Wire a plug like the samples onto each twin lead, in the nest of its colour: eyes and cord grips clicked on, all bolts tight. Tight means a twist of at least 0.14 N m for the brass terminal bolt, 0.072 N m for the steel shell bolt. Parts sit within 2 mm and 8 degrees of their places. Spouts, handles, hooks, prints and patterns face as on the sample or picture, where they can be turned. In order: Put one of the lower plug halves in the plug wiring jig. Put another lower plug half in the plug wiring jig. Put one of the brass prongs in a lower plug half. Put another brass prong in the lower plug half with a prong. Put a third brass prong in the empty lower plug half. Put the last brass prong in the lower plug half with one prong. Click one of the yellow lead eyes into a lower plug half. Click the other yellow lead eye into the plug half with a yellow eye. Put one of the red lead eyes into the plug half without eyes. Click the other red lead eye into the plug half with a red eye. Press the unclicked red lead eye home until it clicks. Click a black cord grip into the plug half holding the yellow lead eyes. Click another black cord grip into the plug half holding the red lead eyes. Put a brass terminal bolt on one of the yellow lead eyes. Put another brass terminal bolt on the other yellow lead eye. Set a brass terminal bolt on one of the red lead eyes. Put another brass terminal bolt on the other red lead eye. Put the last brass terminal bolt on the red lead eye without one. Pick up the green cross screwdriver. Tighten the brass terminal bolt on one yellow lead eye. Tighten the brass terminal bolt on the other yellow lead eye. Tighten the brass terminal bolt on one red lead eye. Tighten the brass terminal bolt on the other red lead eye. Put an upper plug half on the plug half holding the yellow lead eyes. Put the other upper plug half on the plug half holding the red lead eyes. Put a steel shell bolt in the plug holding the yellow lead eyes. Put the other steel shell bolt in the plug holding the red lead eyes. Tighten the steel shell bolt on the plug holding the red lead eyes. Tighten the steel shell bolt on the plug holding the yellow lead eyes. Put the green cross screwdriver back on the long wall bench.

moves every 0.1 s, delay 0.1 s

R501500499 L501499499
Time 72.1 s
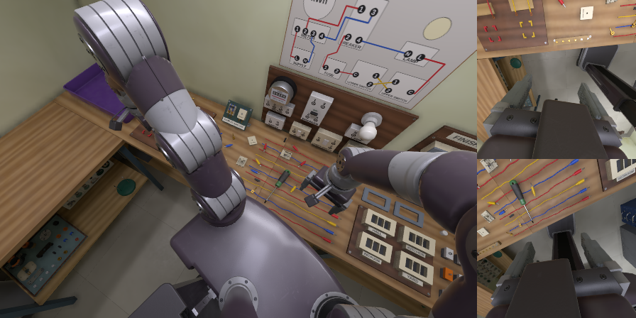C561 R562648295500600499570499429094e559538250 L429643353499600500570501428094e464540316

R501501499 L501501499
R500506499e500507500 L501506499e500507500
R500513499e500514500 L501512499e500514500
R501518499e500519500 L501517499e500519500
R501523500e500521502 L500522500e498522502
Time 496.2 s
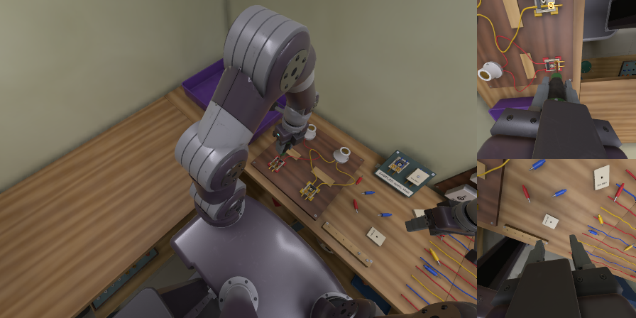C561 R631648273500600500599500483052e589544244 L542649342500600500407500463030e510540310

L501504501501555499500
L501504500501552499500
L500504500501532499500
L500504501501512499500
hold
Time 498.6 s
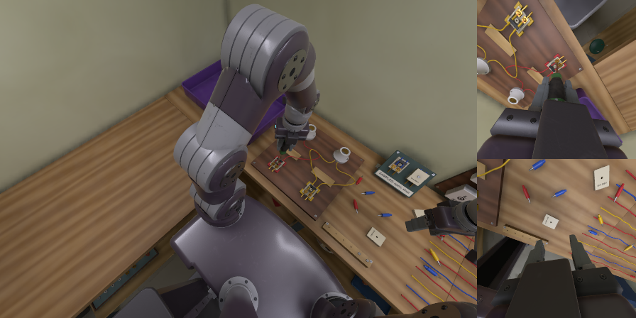C561 R630648273500600500599500483052e588544244 L542648342500600501400500498030e509539308

L497499499500445500500
L497499499500445500500
L498499498500445500500
L499500498500445500500
L499500498500445500500
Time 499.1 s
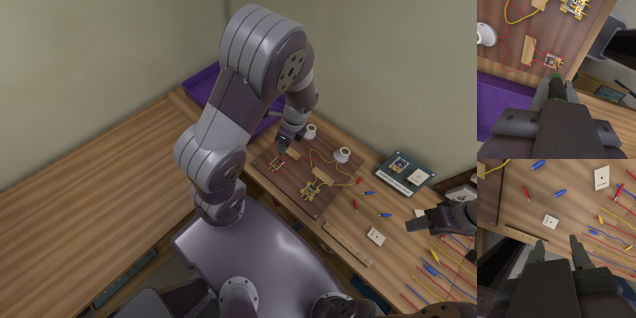C561 R630648273500600500599500483052e588544244 L541648342500600501452501412030e509539308

L498499498500445500500
L498499498499445500500
L499499498499445500500
L500499499500445500500
L500499498500445500500
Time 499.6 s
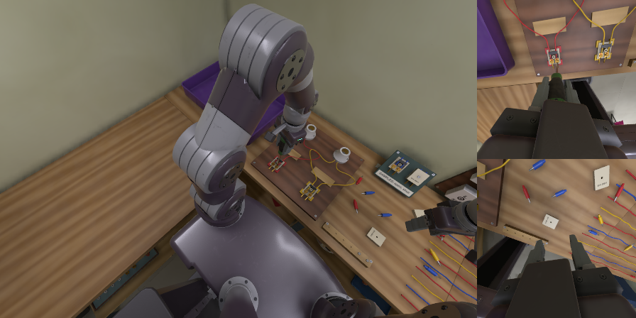C561 R631648273500600500599500483052e588544244 L541648341500600500553500415030e509539308

L500499498500445500500
L500499498500445500500
L500499499500445500500
L500499499500444500500
L501499499500445499500
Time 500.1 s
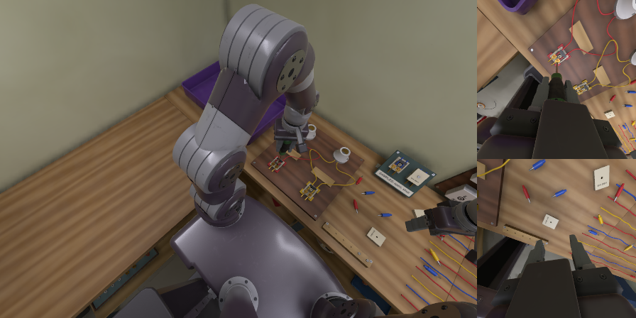C561 R630648273500600500599500483052e588544244 L541648341500600500600500504030e509539308

L501499499500445499500
L500499500500445500500
L500499500500445500500
L501499500500445500500
L500499500500448500500
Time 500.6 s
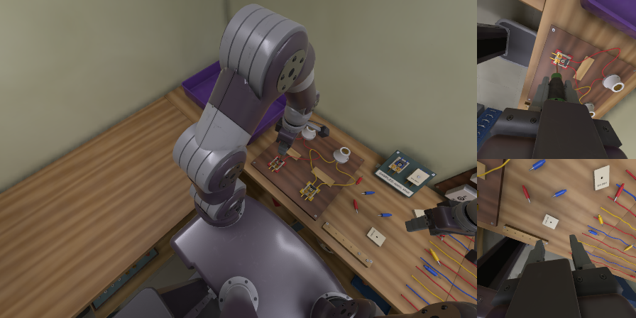C561 R630648273500600500599500483052e588544244 L542648341501600500545499589030e509539308

L500500500500468500500
L499501500
hold
L499500499500500500500
L500499499
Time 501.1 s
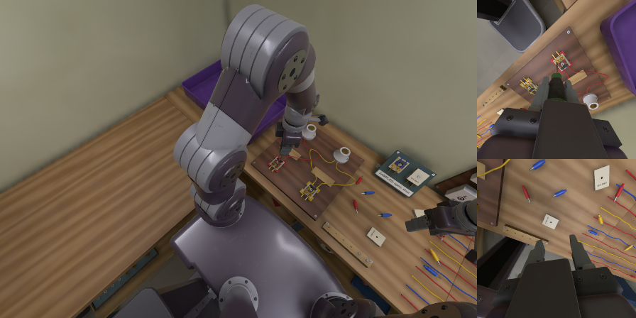C561 R630648273500600500599500483052e588544244 L542648341501600500508500600030e509539308

hold
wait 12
L499498500500499500500
L499498501
hold
L499502500
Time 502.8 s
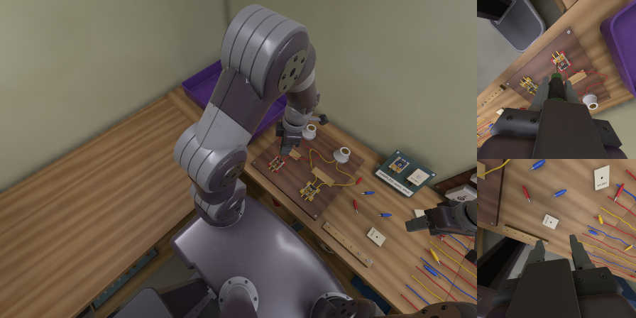C561 R630648273500600500599500483052e588544244 L542648341501600500507500600030e509539308

L499503499501500500500
L500503499
L500502499
L499502500
L499502500
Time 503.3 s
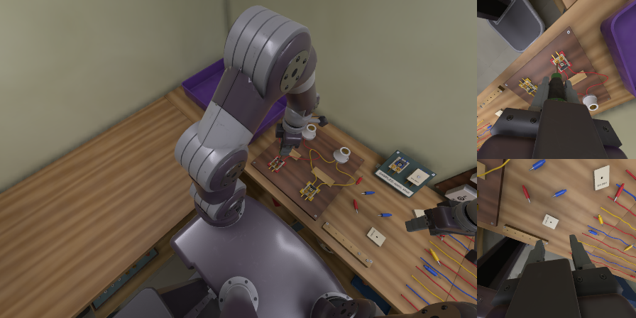C561 R630648273500600500599500483052e588544244 L542649341500600501507499600030e510540309

hold
hold
L499502499500523500500
L499502499500547500500
L498502499500555499500
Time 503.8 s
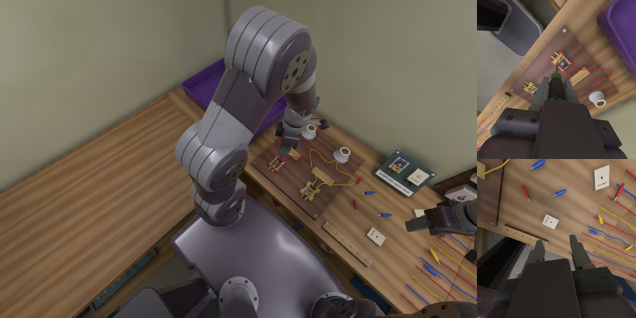C561 R631648273500600500599500483052e588544244 L542650341500600500531500595030e510540309

L498501499500555499500
L499501499500555500500
L499501499500556500500
L498501500500556499500
L498501500500555499500
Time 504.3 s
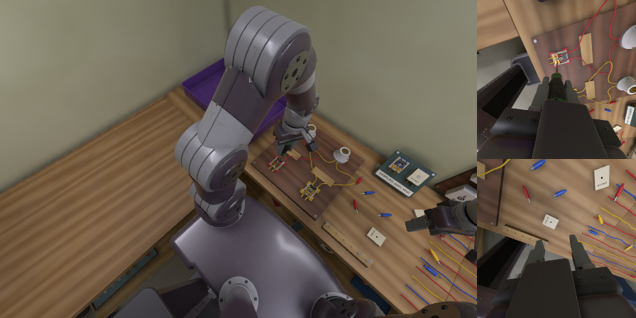C561 R631648273500600500599500483052e588544244 L542650341500600500598500520030e510540309

L498501500500556500500
L499501500500556500500
L499501500500555500500
L499501500500555499500
L499501500500555499500
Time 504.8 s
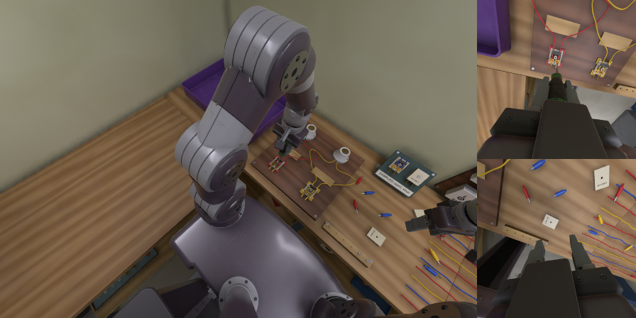C561 R631648273500600500599500483052e588544244 L541650342500600500566500425030e510540309

L499501500500556500500
L499501500500556500500
L499501500500556500500
L499501500500556500500
L499501500500556500500
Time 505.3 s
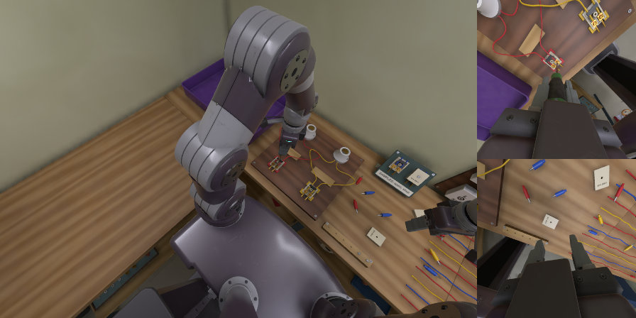C561 R631648273500600500599500483052e588544244 L541650342500600500466500406030e510540310

L500501500500556500500
L500501499500555500500
L500501499500555500500
L499501499500555499500
L499501499500556499500
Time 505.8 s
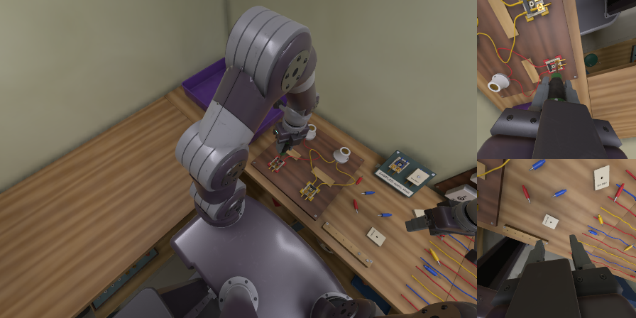C561 R631648273500600500599500483052e588544244 L542650342500600501401500483030e510540310

L499501499500552500500
L500501499500532500500
L499501499500511500500
hold
hold
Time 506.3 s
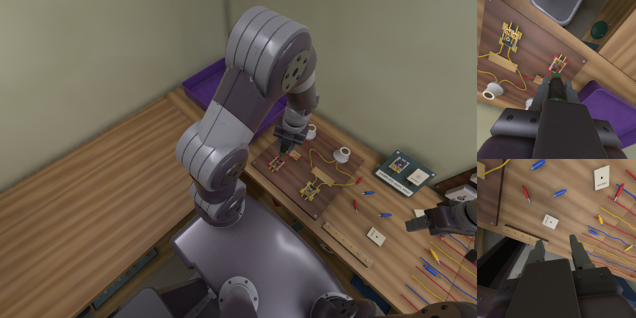C561 R631648273500600500599500483052e588544244 L542650342500600500409500543030e510541310

L499498499500495500500
L499495500500488500500
L498494500500470500500
L498496499500452500500
L498499499500445500500
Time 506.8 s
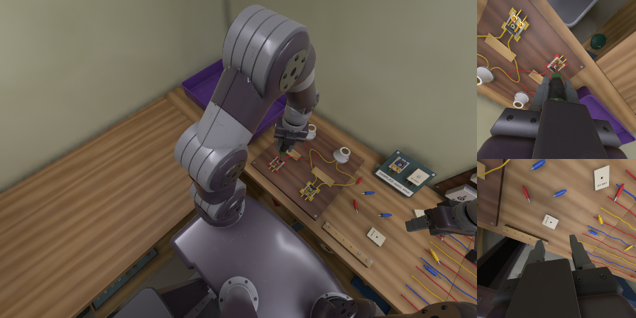C561 R630648273500600500599500483052e588544244 L542648342500600500400500510030e510540309

L498499500500444500500
L499499500500443501500
L499499499500443501500
L498499498500443500500
L498499498500443500500
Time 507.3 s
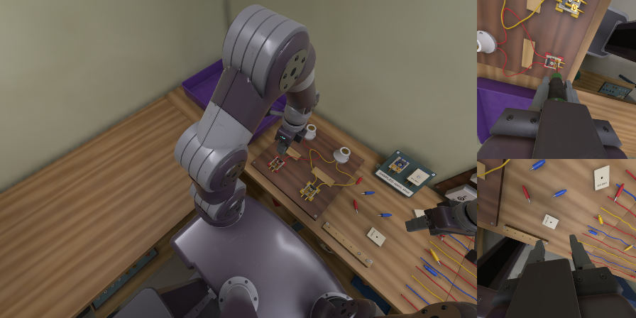C561 R630648273500600500599500483052e588544244 L541649342500600500445500416030e510540309

L499499498500443500500
L499499499500443500500
L499499499500443500500
L500500498500443500500
L500500498500442500500
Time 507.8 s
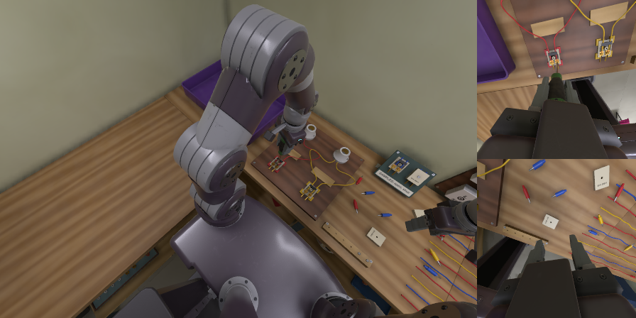C561 R630648273500600500599500483052e588544244 L541649342500600500549500413030e509540309

L500499498500443500500
L500499499500443500500
L500499499500443500500
L500499499500444500500
L500499499500443500500
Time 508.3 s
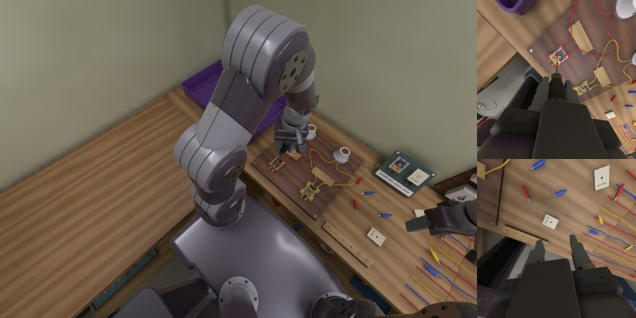C561 R630648273500600500599500483052e588544244 L542649341500600500600500503030e509540309

L501499500500442500500
L501499500501443500500
L500499500501443500500
L500499500500447499500
L499502500500466499500
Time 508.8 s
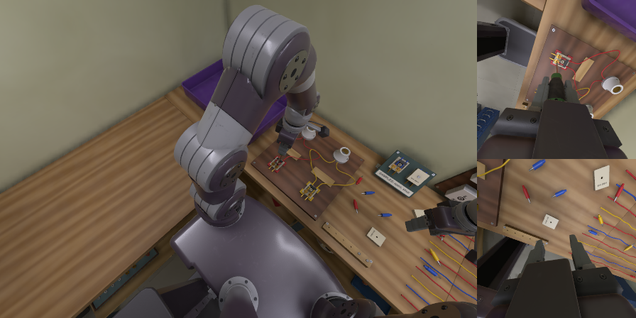C561 R630648273500600500599500483052e588544244 L542649341501600500543499590030e510540309

L499505500500493500500
L499504499500523500500
L499502499501547500500
L498501499501557500500
L498501499500559500500
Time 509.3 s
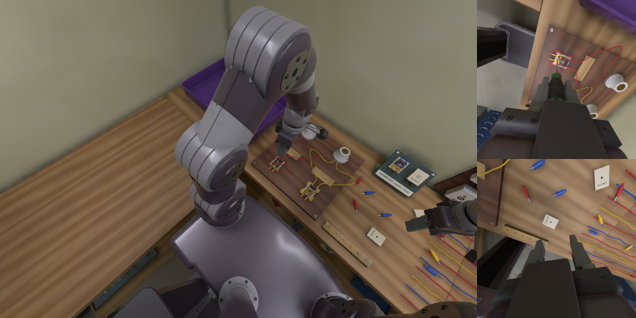C561 R631648273500600500599500483052e588544244 L542650341501600500566499575030e510540310

L498501500500559500500
L498501500500559500500
L498501500500559500500
L498501500500559500500
L498501500500559500500
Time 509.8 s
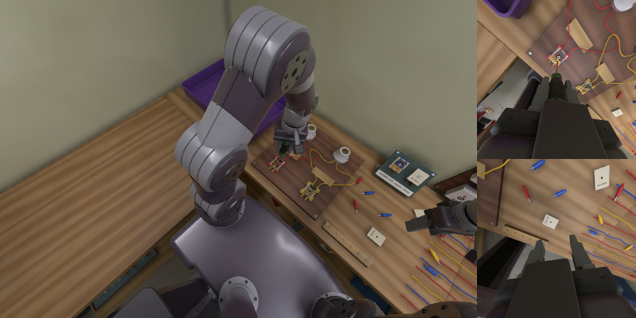C561 R631648273500600500599500483052e588544244 L542650341500600500596500473030e510540309

L498501500500559499500
L499501500500559500500
L499501500501559500500
L499501500500559500500
L499501500500559500500
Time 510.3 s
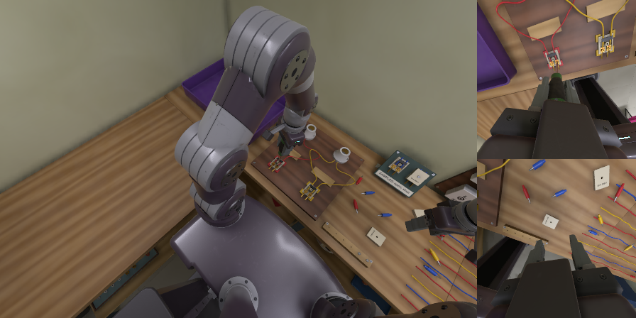C561 R631648273500600500599500483052e588544244 L541650342500600500519500402030e510540310

L499501500500559500500
L499501500500559500500
L500501500500560500500
L500501500500560500500
L500501499500559500500
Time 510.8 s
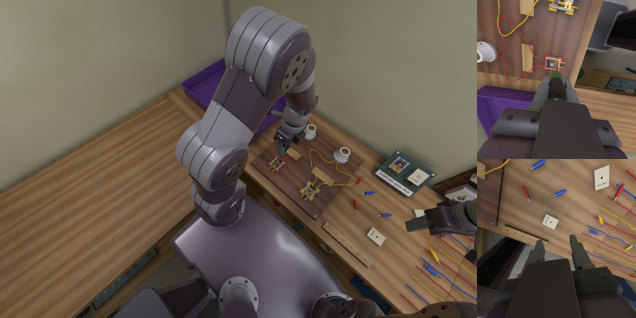C561 R631648273500600500599500483052e588544244 L542650342500600500420500440030e510541310

L499501499501559500500
L499501499501559499500
L499501499500555500500
L500501499500535500500
hold
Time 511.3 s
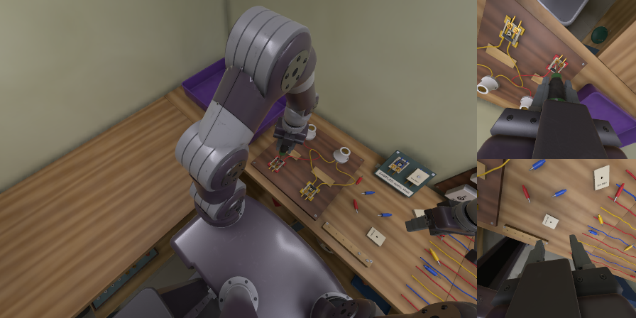C561 R631648273500600500599500483052e588544244 L542650342500600501408500538030e510540310

L499501500500503500500
hold
hold
L498498499501496500500
L498495499501488500500
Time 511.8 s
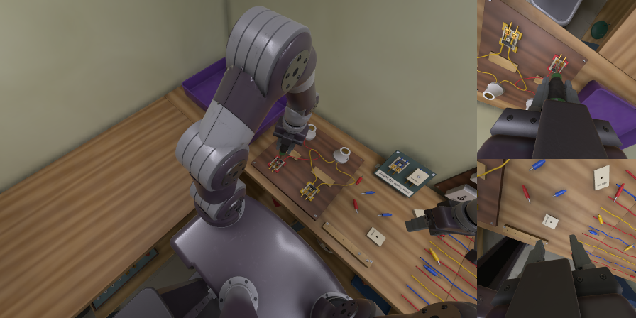C561 R631648273500600500599500483052e588544244 L542650342500600500409500542030e511541310

L499495500500470500500
L499496500500452500500
L498498499500444500500
L498499499500443500500
L498499499500443500500
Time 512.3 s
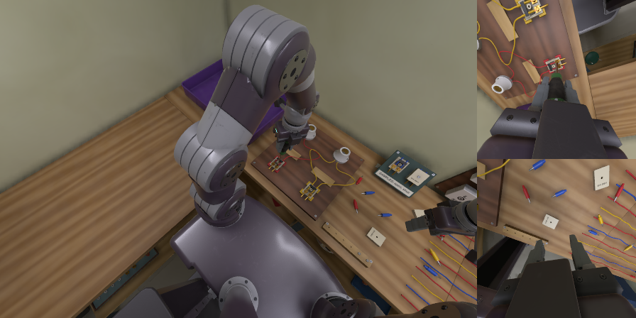C561 R630648273500600500599500483052e588544244 L542649342500600501405500467030e510540309

L498499499500443500500
L498499499500443500500
L499499499500443500500
L499499498500443500500
L499499498500443500500
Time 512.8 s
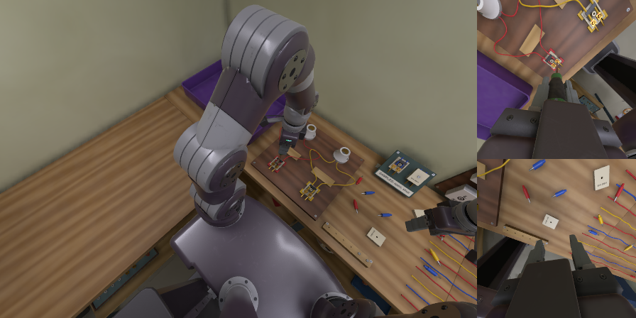C561 R630648273500600500599500483052e588544244 L541649342500600501486501401030e509540309

L499499498500443500500
L500500499500443500500
L500500499500443500500
L500499499500443499500
L500499498500443499500
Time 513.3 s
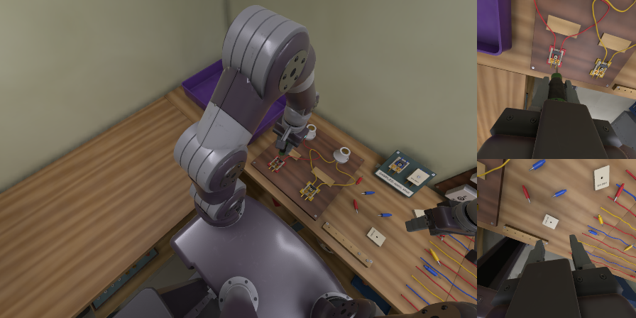C561 R630648273500600500599500483052e588544244 L541649341500600500581500442030e509540309

L500499498500443500500
L500499499500442500500
L500499500500443500500
L500499500500443500500
L501499500500442499500
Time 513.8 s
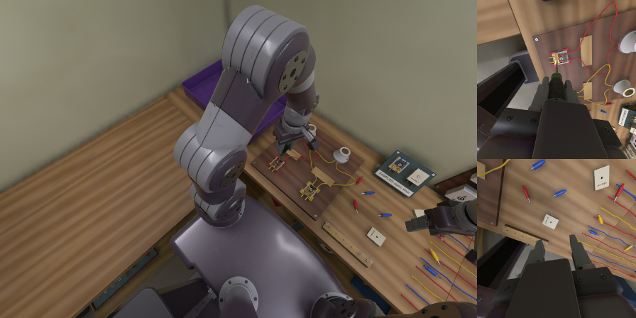C561 R630648273500600500599500483052e588544244 L542649341500600500589500546030e509540309

L501499500500443499500
L500500500500447500500
L499502500500467500500
L499505499501493500500
L499504498501523500500
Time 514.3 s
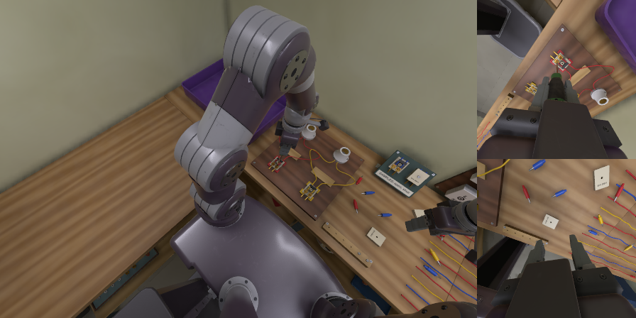C561 R630648273500600500599500483052e588544244 L542650341501600500526500597030e510540309

L499502499500547500500
L498501500500557500500
L498501499500559500500
L498501499500559500500
L498501500500559500500
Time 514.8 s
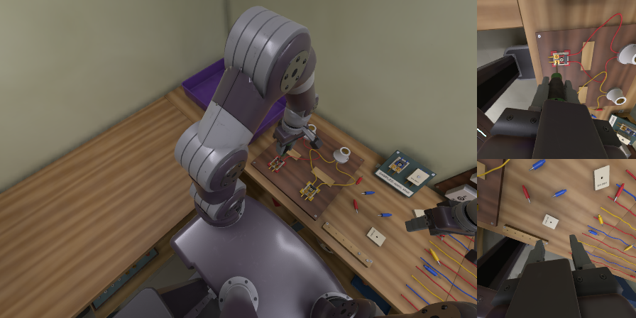C561 R631648273500600500599500483052e589544244 L542650341500600500592500539030e510540309

L498501500500559500500
L498501500500559500500
L498501500500558500500
L498501500500559500500
L499501500500560500500
